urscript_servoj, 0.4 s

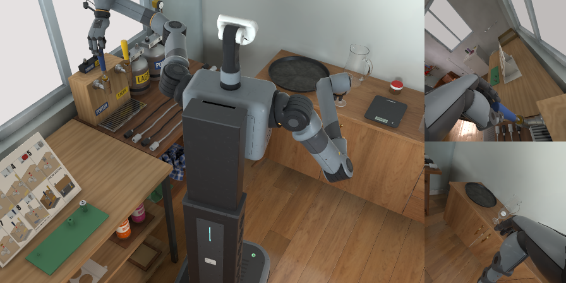R joints -1 37 -1 127 28 -83 22, 512 -324 211, 0 0 -100, 100 0 0, 96, tips 17 -13 122, 29 106 123, 6 107 125, -18 107 121. L joints 88 34 98 61 -126 -109 98, 303 657 420, -1 -2 -100, 99 10 -1, 19, tips 17 -28 123, 25 -63 125, 6 -64 125, -13 -42 57. Torso joints 723. Base. Camera -1064 -322 1395, 69 24 -68, 32 -95 -1
servoj([-0.0115, 0.6443, -0.0206, 2.2144, 0.4872, -1.4538, 0.3822]) # right
rq_move(0) # right
set_thumb([0.017, -0.013, 0.122]) # right
set_index([0.029, 0.106, 0.123]) # right
set_middle([0.006, 0.107, 0.125]) # right
set_ring([-0.018, 0.107, 0.121]) # right
servoj([1.5322, 0.5899, 1.7158, 1.0712, -2.1915, -1.9017, 1.7121]) # left
rq_move(205) # left
set_thumb([0.017, -0.028, 0.123]) # left
set_index([0.025, -0.063, 0.125]) # left
set_middle([0.006, -0.064, 0.125]) # left
set_ring([-0.013, -0.042, 0.057]) # left
set_torso([0.723])
set_base([0.000, 0.000, 0.0000])

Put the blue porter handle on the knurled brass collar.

servoj([1.5191, 0.5863, 1.7219, 1.0798, -2.1812, -1.8912, 1.7113]) # left
rq_move(244) # left
set_thumb([0.020, -0.053, 0.115]) # left
set_index([0.024, -0.050, 0.121]) # left
set_middle([0.006, -0.050, 0.119]) # left
set_ring([-0.013, -0.041, 0.058]) # left
set_base([0.000, 0.000, -0.0001])
